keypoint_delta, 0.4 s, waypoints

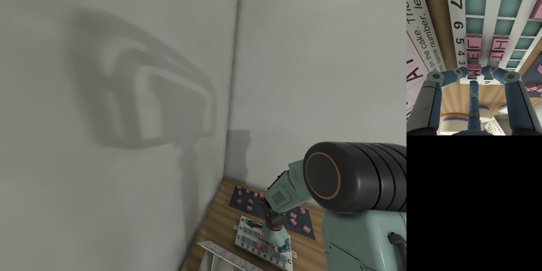R 305 685 311, 21 97 -8, 79 -12 60, 26, tips 0 -22 146, 20 12 146, -16 9 145. Base. Camera 742, 0 44 90, 100 0 0

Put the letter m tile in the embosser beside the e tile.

R501503497500499500496501492t500502500i498498499m500500500 B500500500
